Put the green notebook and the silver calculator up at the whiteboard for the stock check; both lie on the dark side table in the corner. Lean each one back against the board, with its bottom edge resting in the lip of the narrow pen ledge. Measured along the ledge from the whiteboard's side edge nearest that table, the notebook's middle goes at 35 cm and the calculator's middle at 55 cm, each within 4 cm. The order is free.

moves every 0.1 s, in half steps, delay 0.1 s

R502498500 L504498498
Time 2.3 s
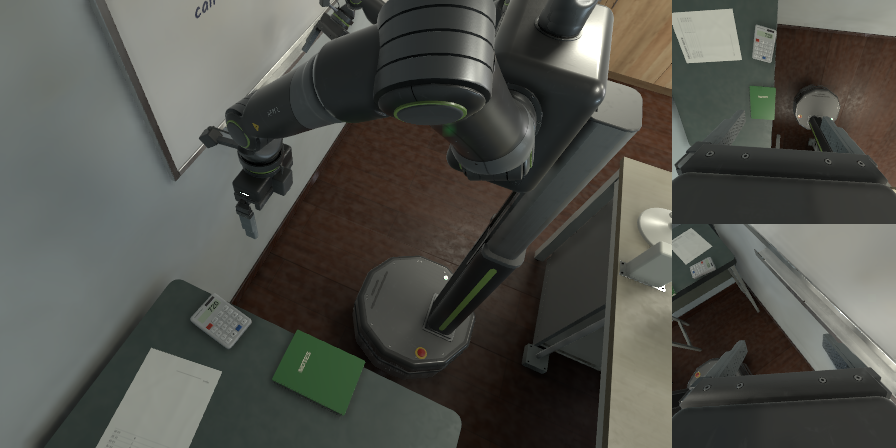C557 R492692526444574463447502585110e587675519 L473651353500600500543500590110e519548321

hold
L504500494500502500500
L504504488500508500500
L502508480498512500500
L502512472498516500500
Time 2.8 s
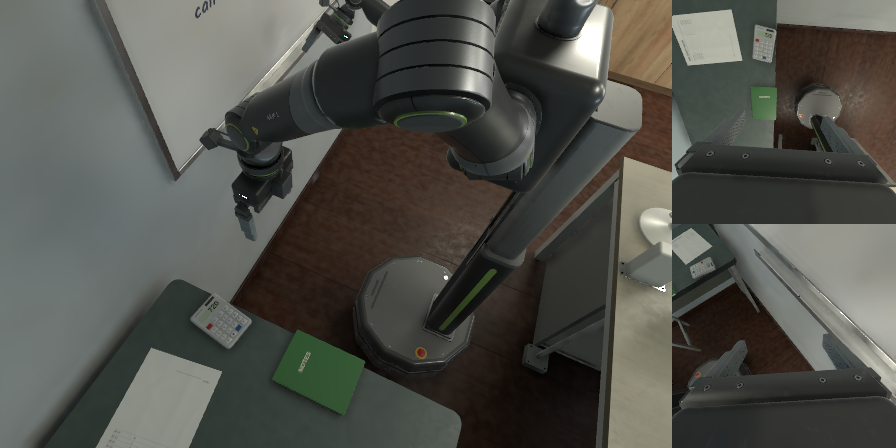C557 R492692526444574463447502585110e586675519 L473652351500600500548500588110e519550318

L503516464498520500500
L503522458498526500500
L503528452498530498500
L503532446496532498500
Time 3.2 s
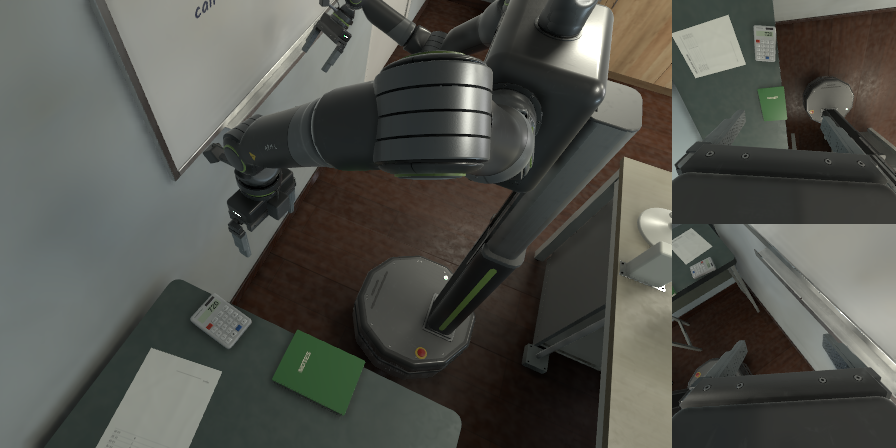C557 R492692526444574463447502585110e587675519 L473658342501600498564501577110e519558308

L503538440494534500500
L505544436494538502500
L507548432492540502500
L509554430492540500500
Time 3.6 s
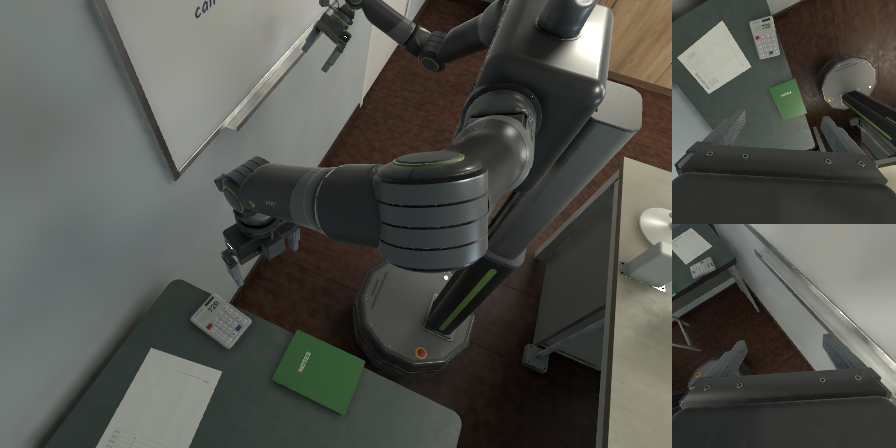C557 R491692526444574463447502585110e586675519 L473668329500600494583504556110e522573293

L513560428490542500500
L517566428488542500500e525584450
L521570428488542500500e529586457
L527572430486540498500e537598457
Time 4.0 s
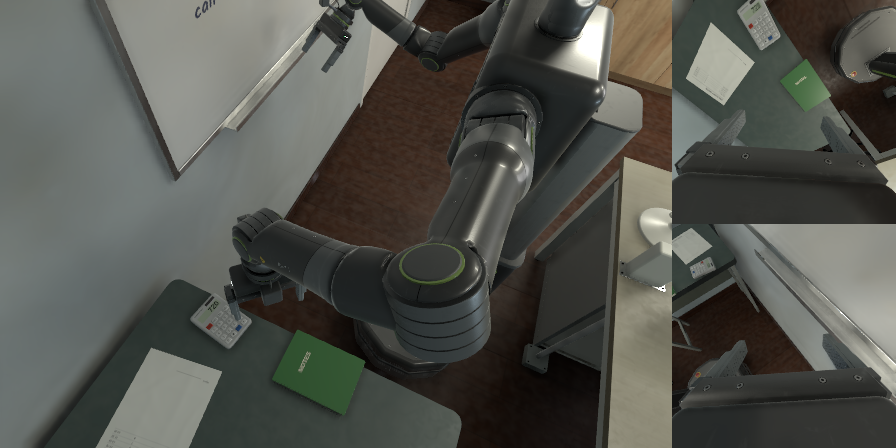C557 R491692526444574463447502585110e586674519 L475684314498599487596506527110e527592282

L531576435484540498500
L535580439482538498500
R504498500 L539580445482536498500
L537578455482534498500
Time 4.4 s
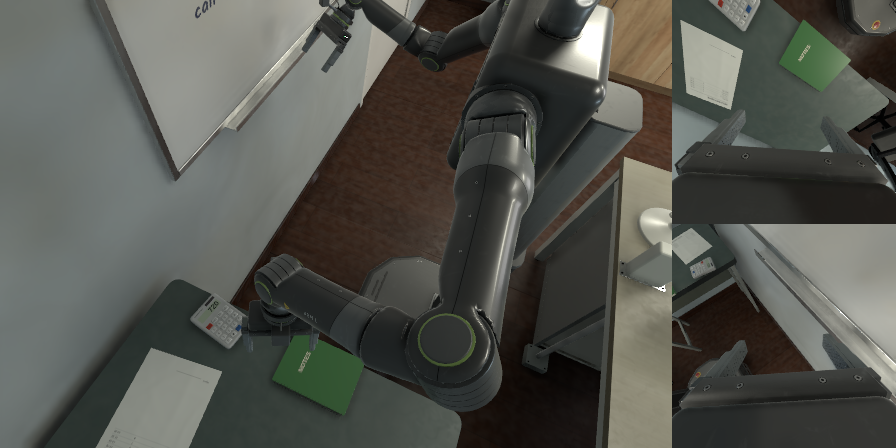C557 R491692526444574463447502585110e586674519 L481702300495597477600505497110e538615275

L531576465482530500500
L522572476484524504500
L516566486484520508500
L514560494482518508500
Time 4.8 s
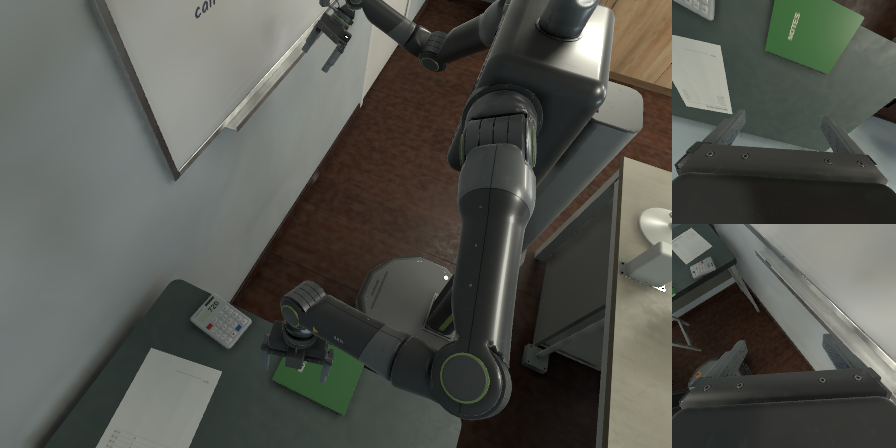C557 R492692526444574463447502585110e586674519 L486718294488593466597505477110e551639276

L516554500482516508500
L518550504484514508500
L518544506484512506500
L518538510484510504500
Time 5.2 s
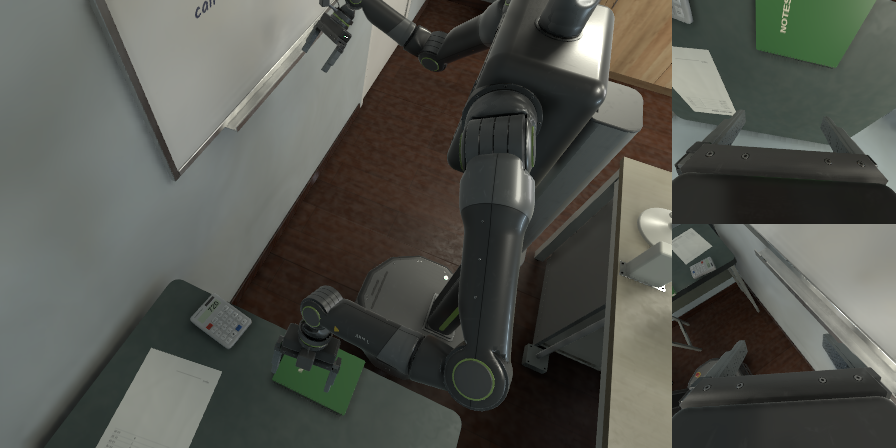C557 R492692526444574464447502585110e586674519 L489730294479588457594505466110e562658284

L520532514486508504500
L520526514486508502500
L518522512488506500500
L516518512490504500500
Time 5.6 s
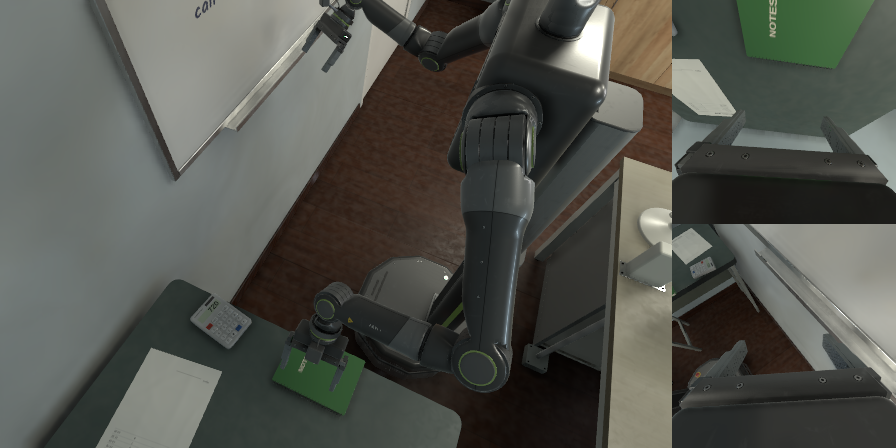C557 R492692526444574463447502585110e586674519 L493736297476583449592502460110e569670293

L514514510492504500500
L512510508494504500500
L508506506496502500500
hold
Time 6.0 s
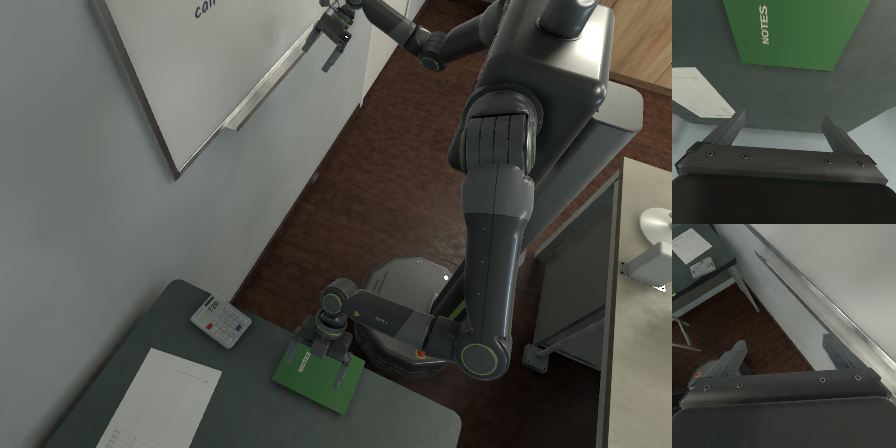C557 R492692526444574463447502585110e586674519 L495739299475580446590500457110e572675298

hold
L502498500
hold
L504498500
hold
L504496500
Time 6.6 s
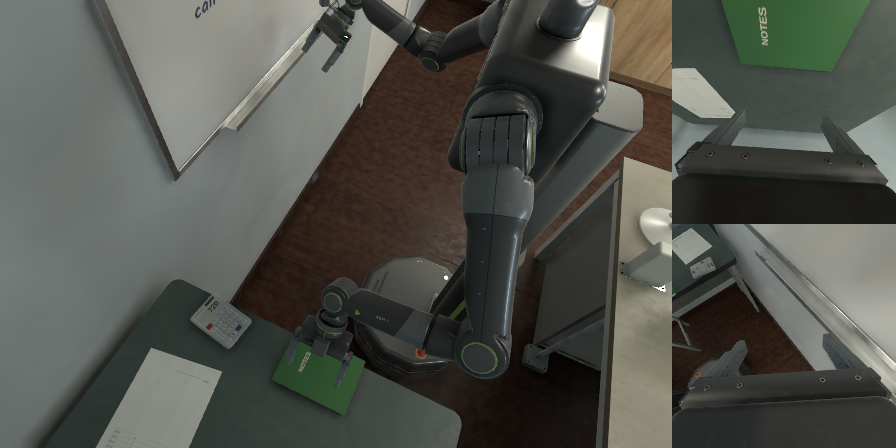C557 R492692526444574463447502585110e586675519 L495739299475580446591500457110e573675298

hold
hold
L502500500
R502506500e498506500 L502506500e500510504
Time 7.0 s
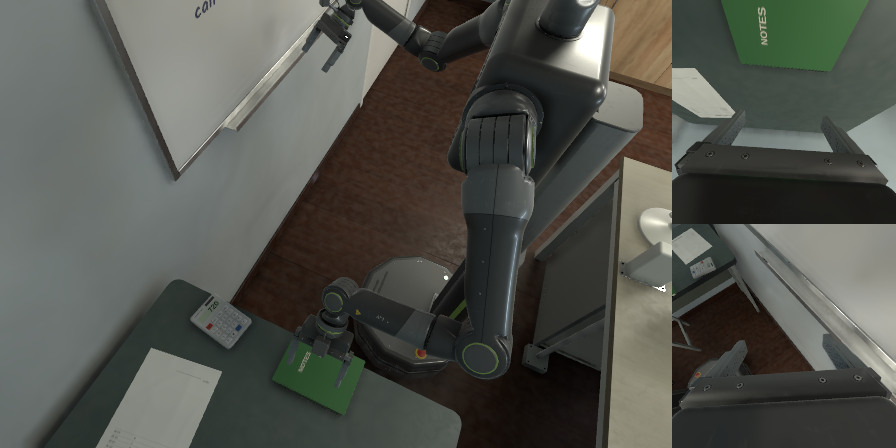C557 R492692526444574463447502585110e586675519 L495739299475580446591500457110e573675298

R502520500e498520500 L502520500e500526504
R502536500e498536498 L502536500e500540504
R502546500e498542498 L502546500e500548506
R502550500e498544496 L502548500e500548508
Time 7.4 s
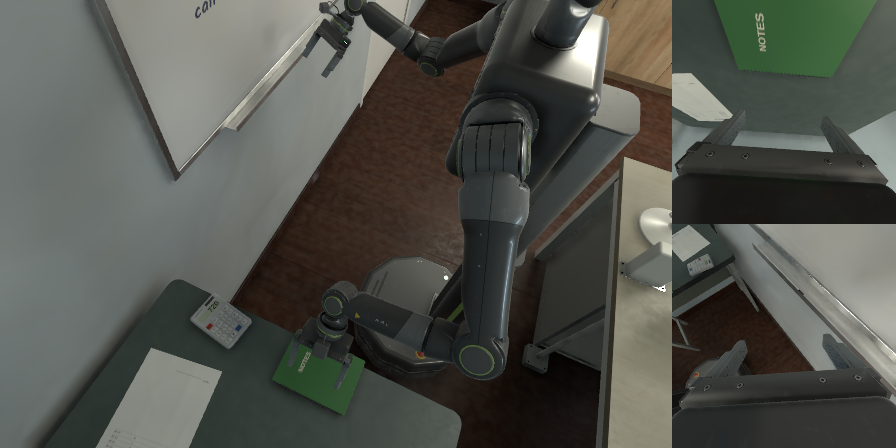C557 R492699526444574463447502585110e586681518 L496746299475580446591500458110e573682298

R504544500e498542498 L502542500e500546506
R504532500e498538502 L502532500e498540500
R502516500e496528504 L502518500e496528494
L502504500
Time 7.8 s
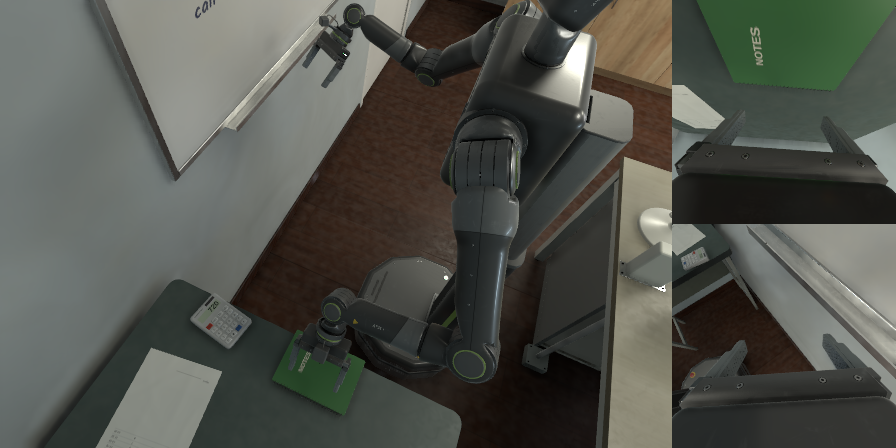C557 R492707526444574463447502585110e586690519 L496754299475580446590500457110e573690298

hold
hold
hold
L500502498500500502460
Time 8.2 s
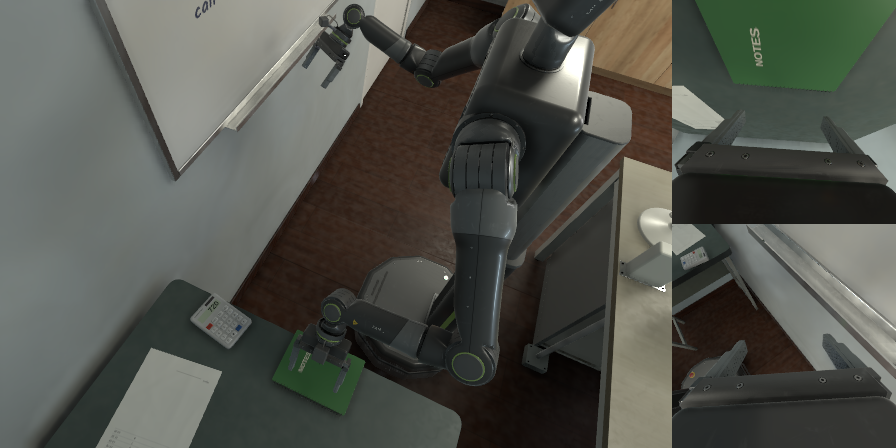C557 R492707526444574463447502585110e586690519 L496754299475580446591500457110e573690298

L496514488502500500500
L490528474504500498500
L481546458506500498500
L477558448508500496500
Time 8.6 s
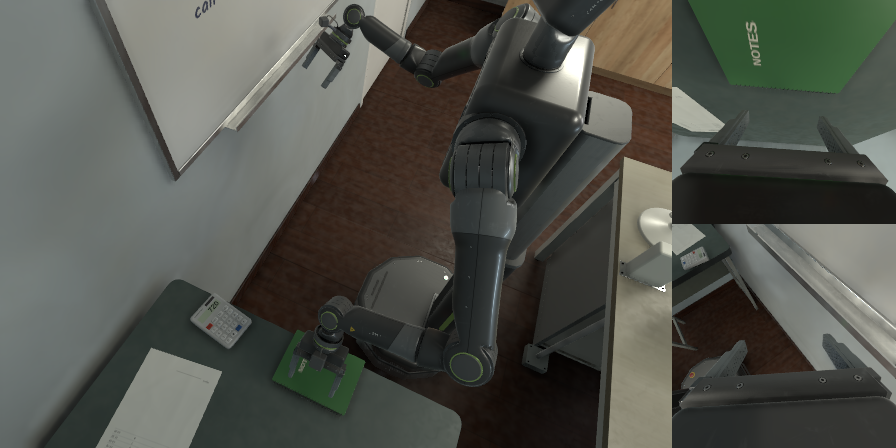C557 R492707526444574463447502585110e586690519 L493760294476582448591500458085e570689297

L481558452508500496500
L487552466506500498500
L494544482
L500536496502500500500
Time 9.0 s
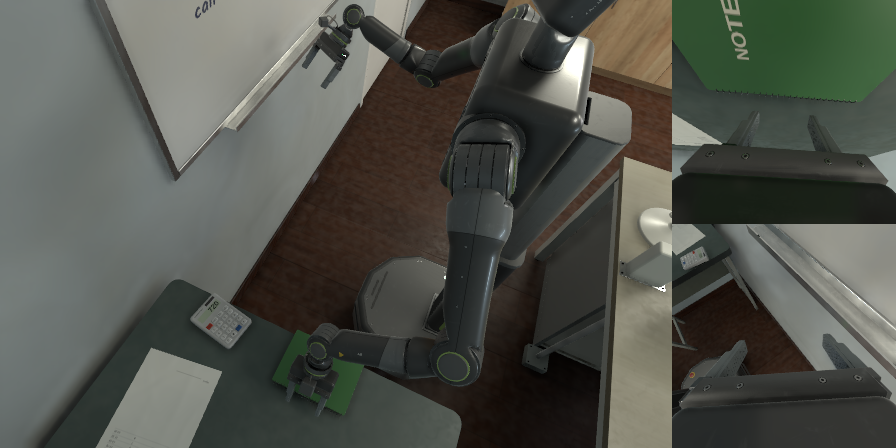C557 R491707526444574464447502585110e586690519 L489772286478584451591500458070e565691299

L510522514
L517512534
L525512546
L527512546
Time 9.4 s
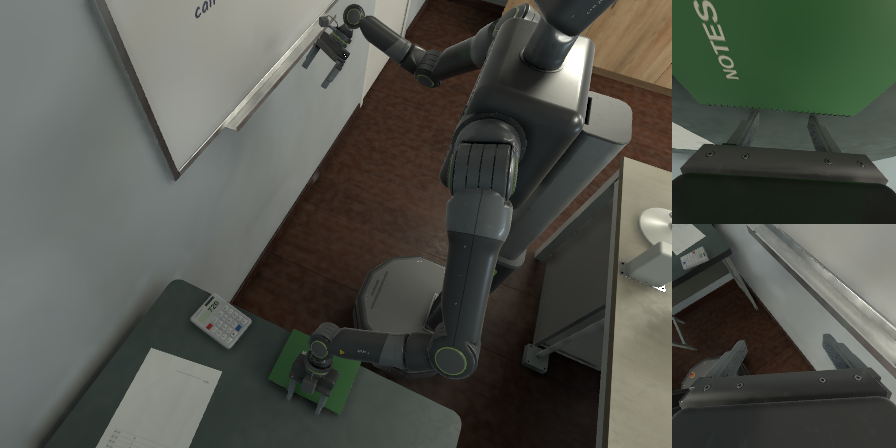C557 R492707526444574463447502585110e586690519 L491774290476584451591501458070e567694302

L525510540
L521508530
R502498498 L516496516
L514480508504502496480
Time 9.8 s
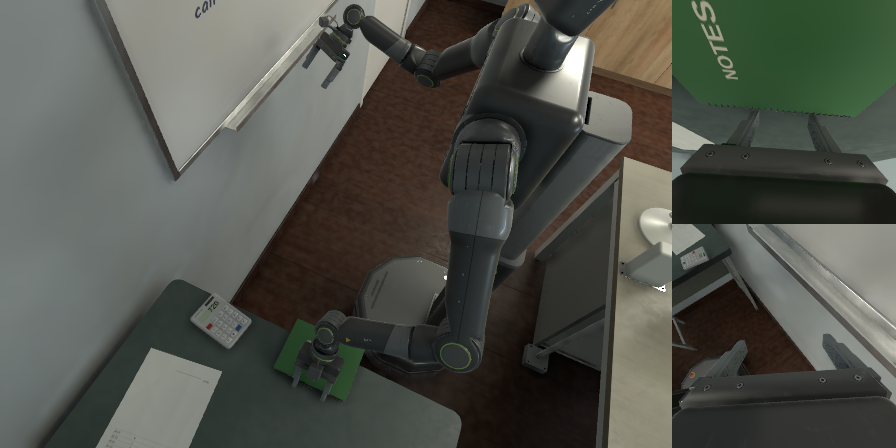C557 R492707526444574463447502585110e586690519 L494774296477584451591501458071e570696305

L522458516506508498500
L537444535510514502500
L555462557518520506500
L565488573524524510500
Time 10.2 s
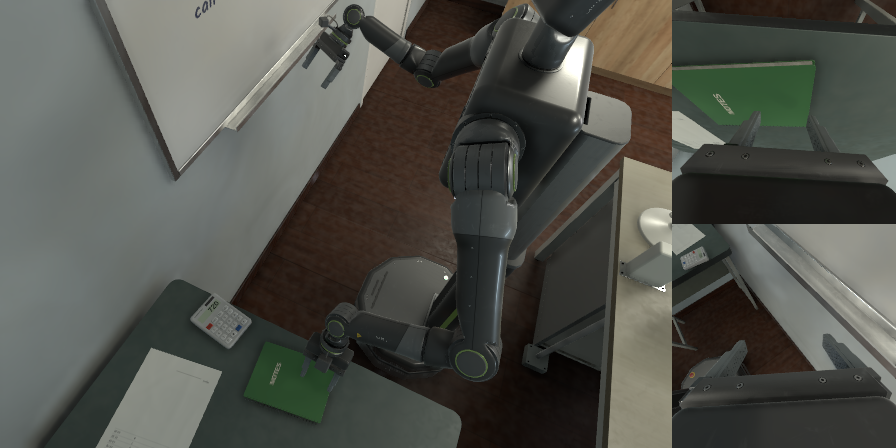C557 R492707526444574463447502585110e586690519 L501766304471587461586506450052e580690299

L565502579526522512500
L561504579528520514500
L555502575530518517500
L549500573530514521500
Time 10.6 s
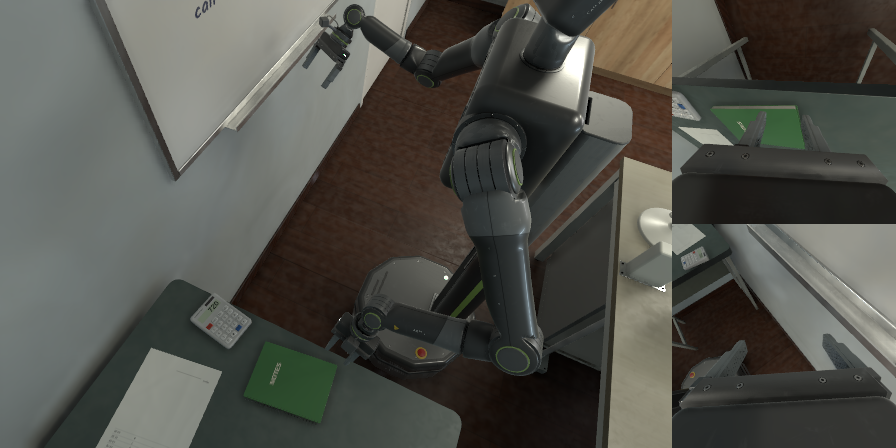C557 R492707526444574463447502585110e586690519 L514766321457589485576526441051e599687303

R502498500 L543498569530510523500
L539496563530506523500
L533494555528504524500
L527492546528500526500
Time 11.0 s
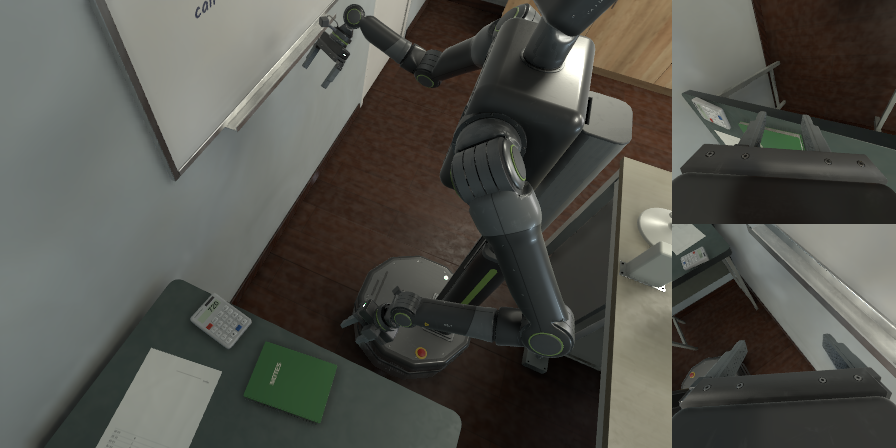C557 R492707526444574463447502585110e586690519 L522765335442581505566551445051e614684311

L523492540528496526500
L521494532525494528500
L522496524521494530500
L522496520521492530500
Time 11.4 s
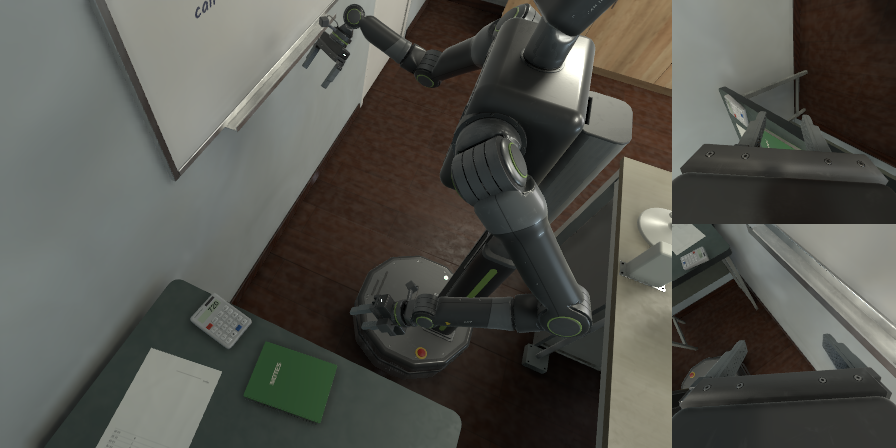C557 R492707526444574463447502585110e586690519 L527764342425565516554573459051e624683320

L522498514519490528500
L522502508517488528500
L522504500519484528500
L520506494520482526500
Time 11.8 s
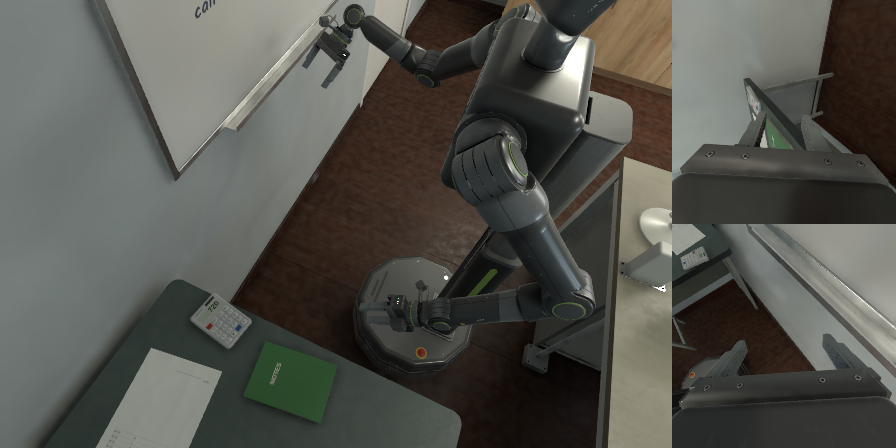C557 R492707526444574463447502585110e586690519 L532764345412544516540588476051e627684329

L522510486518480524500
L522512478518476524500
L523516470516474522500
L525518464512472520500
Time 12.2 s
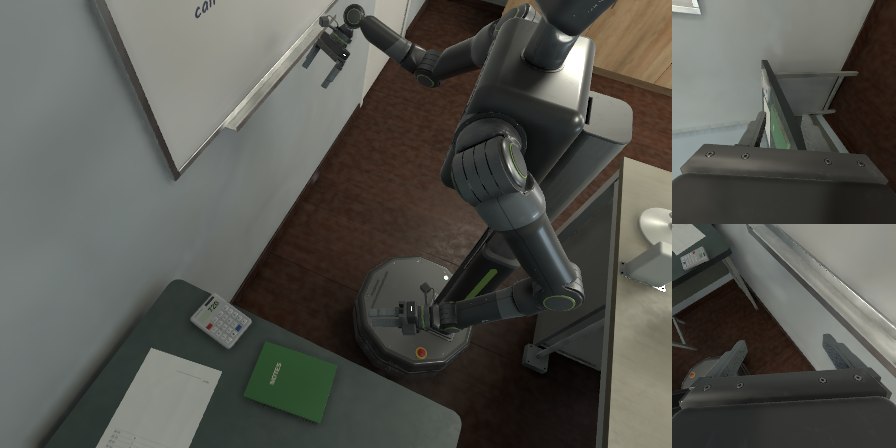C557 R492707526444574463447502585110e586690519 L537767340404526505526596493051e625689334

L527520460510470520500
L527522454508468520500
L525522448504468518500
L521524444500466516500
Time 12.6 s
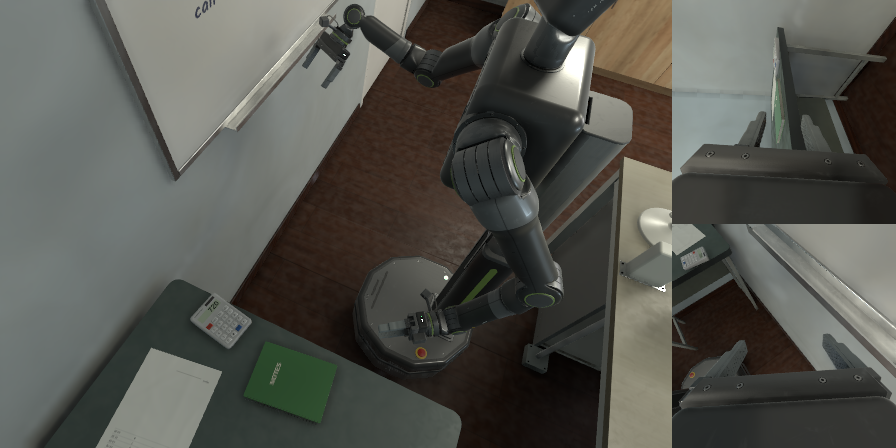C557 R492707526444574463447502585110e586690519 L543772331402512483512599503051e618695338

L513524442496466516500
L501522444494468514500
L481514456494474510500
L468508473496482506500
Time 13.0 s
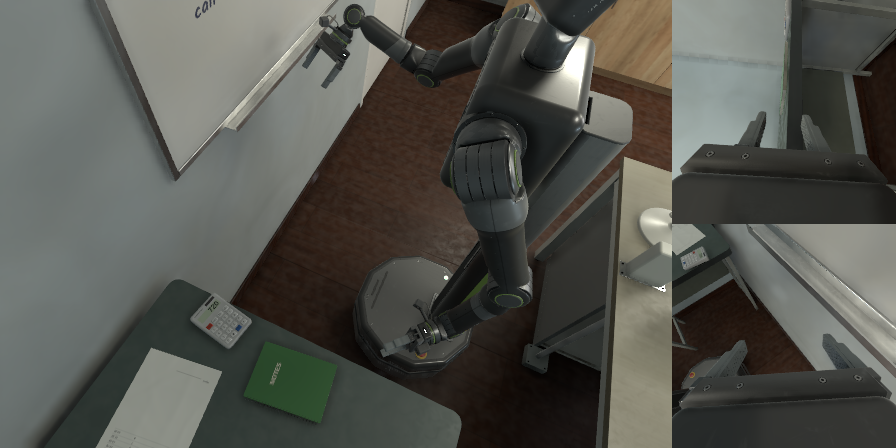C557 R492707526444574463447502585110e586690519 L543776320408501461501600500051e605704341

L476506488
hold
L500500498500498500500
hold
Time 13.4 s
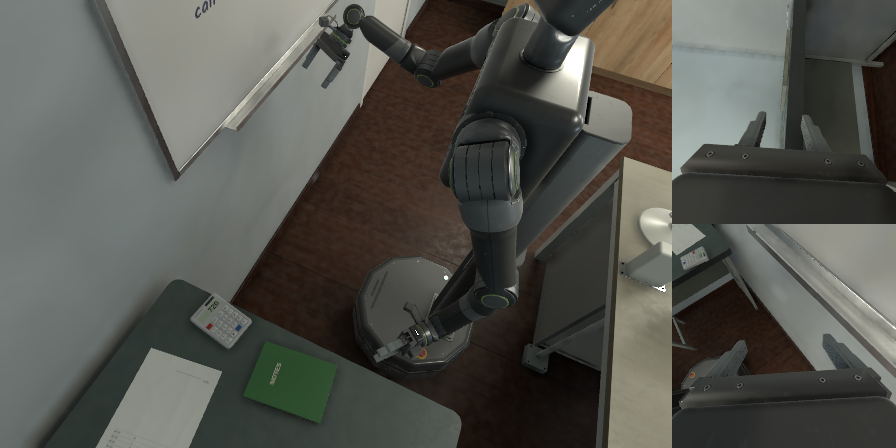C557 R492707526444574463447502585110e586690519 L540777318409500458500600500051e602705341

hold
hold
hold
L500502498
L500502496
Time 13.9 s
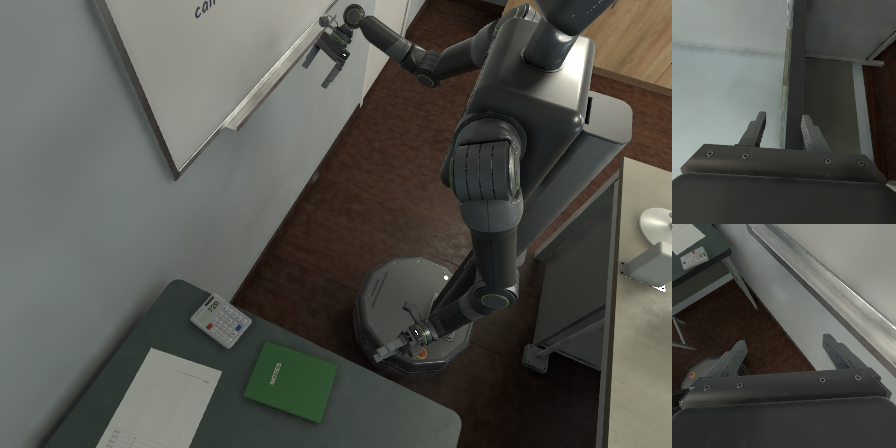C557 R492707526444574463447502585110e586690519 L539777318410500457500600500051e602705341

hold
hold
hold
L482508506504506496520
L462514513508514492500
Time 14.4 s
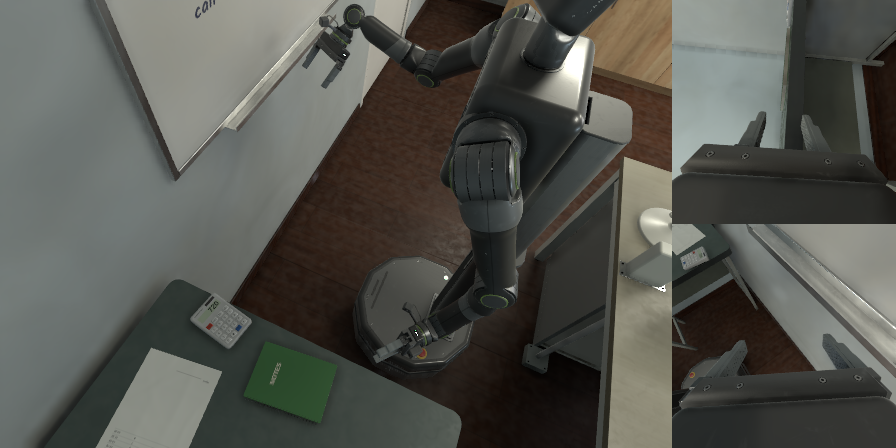C557 R492707526444574463447502585110e586690519 L539777318409500458500600500051e601705341

L442520523512520490500
L431524533516524486500
L427520545516528484500
L435516551512530482500
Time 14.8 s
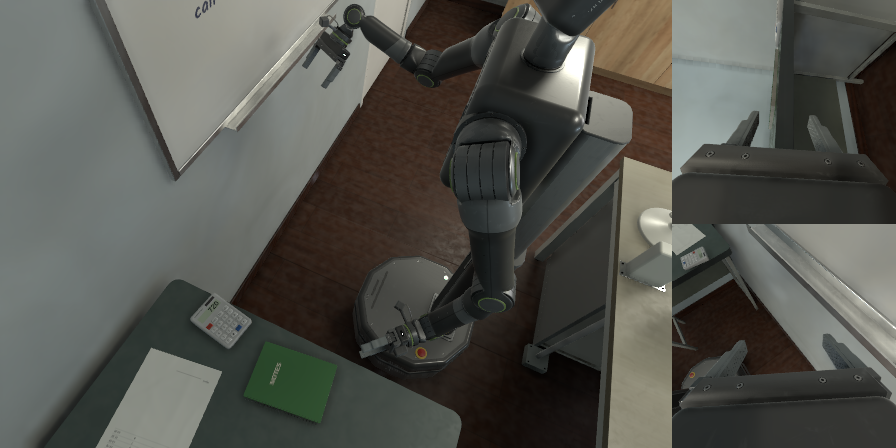C557 R492707526444574463447502585110e586690519 L525782324404512473510599509071e599705337

L441512555510530482500
L445508557508532482500
L451506559506532482500
L457502557502530480500
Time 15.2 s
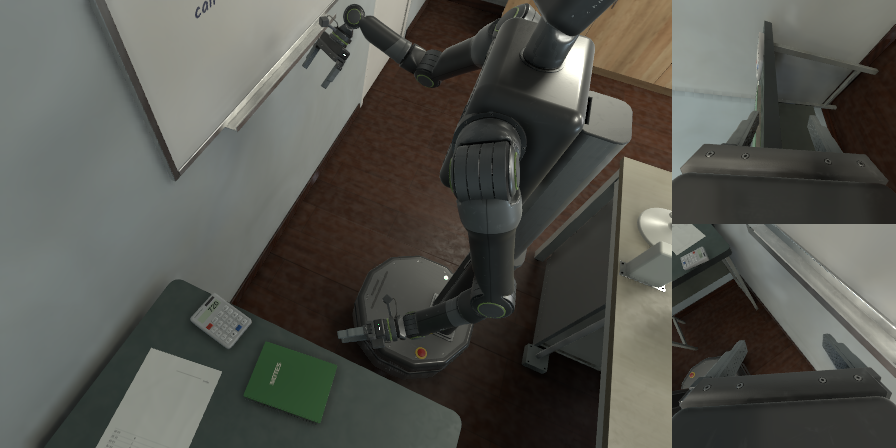C557 R492707526444574463447502585110e586690519 L512784337403526497525596512071e598705334

L461498553498530480500
L465496551494530480500
L467494545490526478500
L469488535488522474500
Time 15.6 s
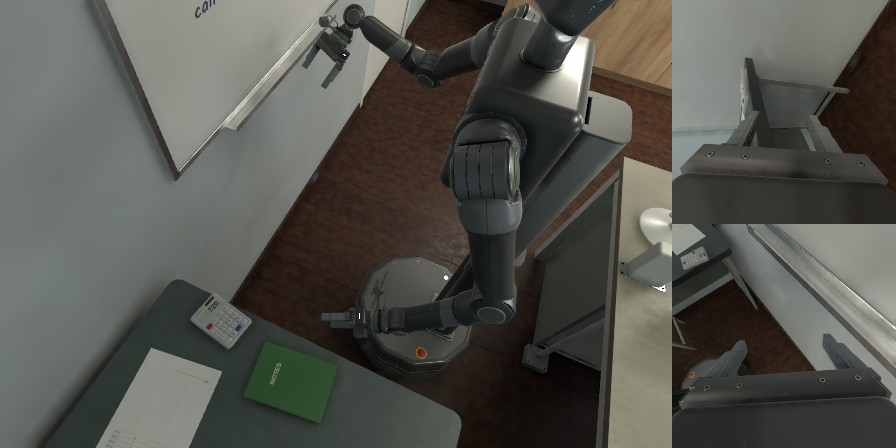C557 R492707526444574463447502585110e586690519 L503784349410541517542591502071e597704331

L472484523487518472500
L474480514485514472500
L478474504483510472500
L484472494478508474500
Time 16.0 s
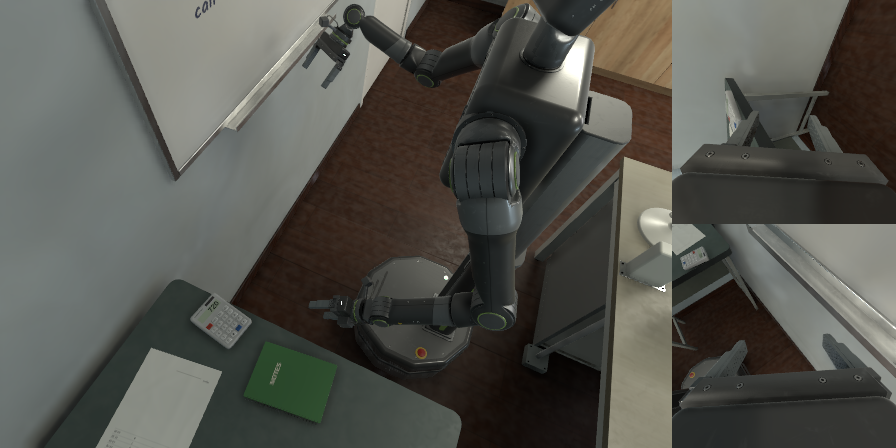C557 R492707526444574463447502585110e586690519 L497780354423561522559579486071e595703326

L488472480472506478500
L489472468470504481500
L487470454468500485500
L485468446466496487500
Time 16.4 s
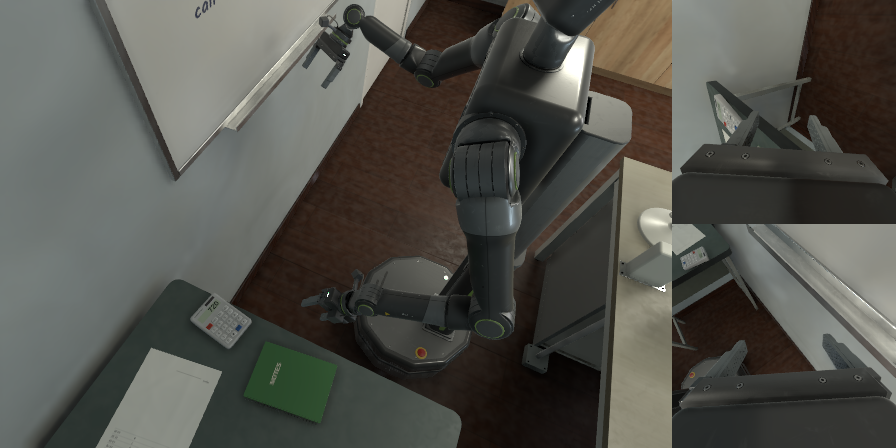C557 R492707526444574463447502585110e586690519 L494774349435576510570564469071e592702321

L483470440466494487500
L483472434468492487500
L481476426468490485500
L477480420470490483500
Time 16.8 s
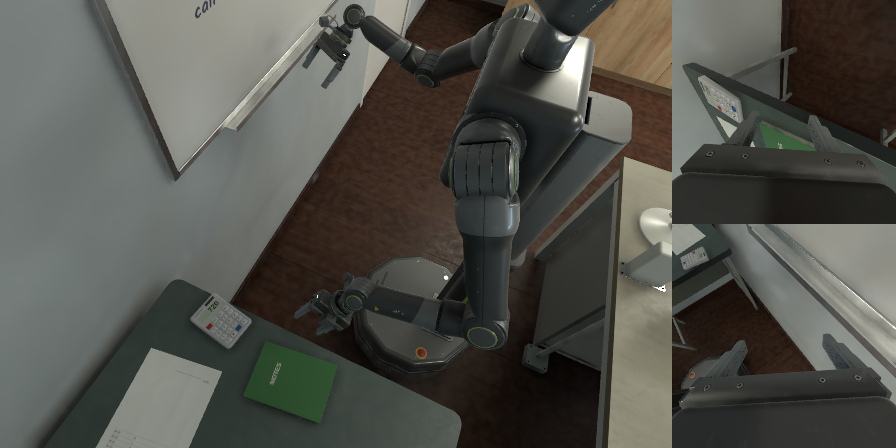C557 R492707526444574463447502585110e586690519 L490767335443581487578548458071e584701315

L474488414472490480500
L472492409474488478500
L472490405478486476500
L474482406478486474500
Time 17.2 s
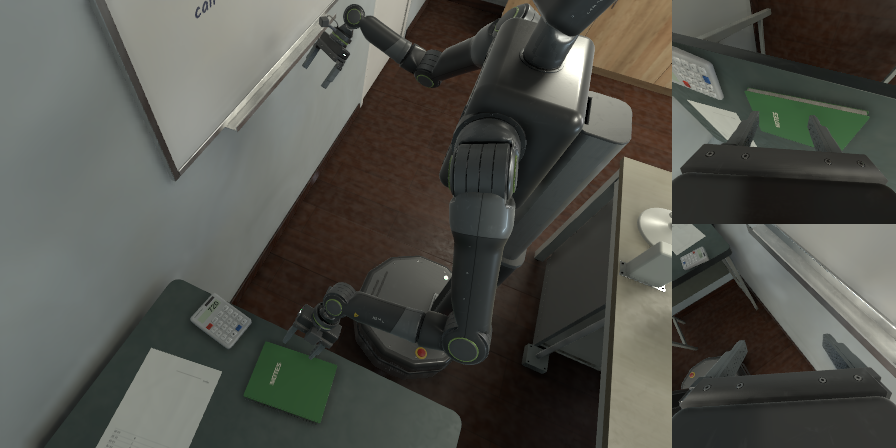C557 R492707526444574463447502585110e586690519 L484765316458584466587526458071e569697306

L478464412476486476500
L485448424476484480500
L493446446480486488500
L499454468484490494500
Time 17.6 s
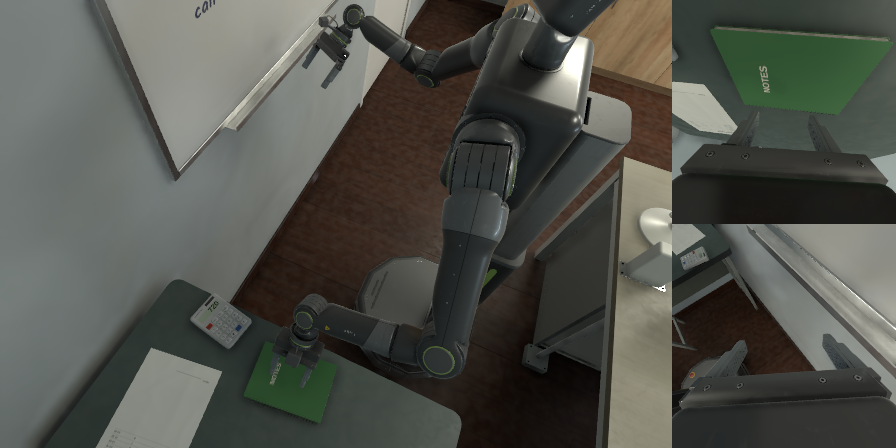C557 R491707526444574464447502585110e586690519 L479757297477583448594504465071e557691300

L502474484490494496500
hold
hold
hold
